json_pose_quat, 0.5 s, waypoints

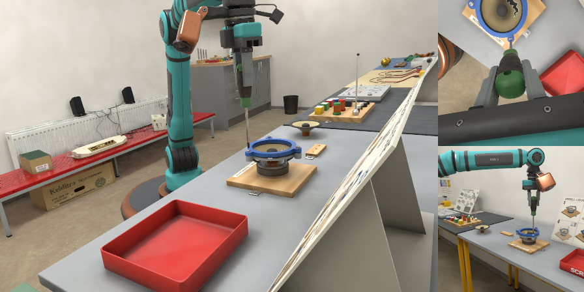R 776 -172 265, 0 1 -100, 97 -24 0, 31. Camera 1368 -647 346, -80 53 -30, 57 82 -8
{"arm": {"position": [0.776, -0.172, 0.265], "rotation": [0.002, -0.786, -0.618, -0.002], "gripper": 0.031}}

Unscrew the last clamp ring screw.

{"arm": {"position": [0.775, -0.170, 0.254], "rotation": [0.000, -0.993, -0.115, 0.001], "gripper": 0.022}}
